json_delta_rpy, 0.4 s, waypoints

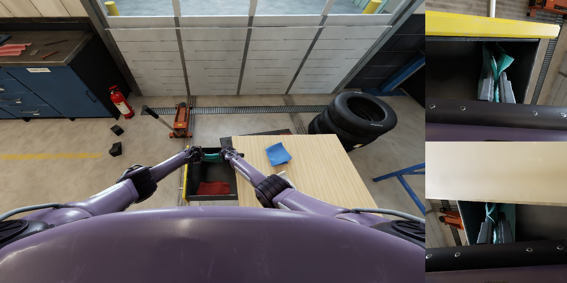R 563 -81 738, 41 0 -91, -91 -2 -41, 7. L 558 93 739, 41 0 -91, 91 1 41, 7. Base. Head 0 58. Camera 128 0 1618, 53 0 -85, 0 -100 0

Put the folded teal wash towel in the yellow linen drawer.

{"right": {"position": {"x": -42.6, "y": 0.4, "z": -30.3}, "rotation": {"roll": 0.0, "pitch": 7.5, "yaw": 0.0}, "grip": 0.06}, "left": {"position": {"x": -39.6, "y": 0.3, "z": -30.8}, "rotation": {"roll": -0.1, "pitch": 7.5, "yaw": 0.0}, "grip": 0.06}}
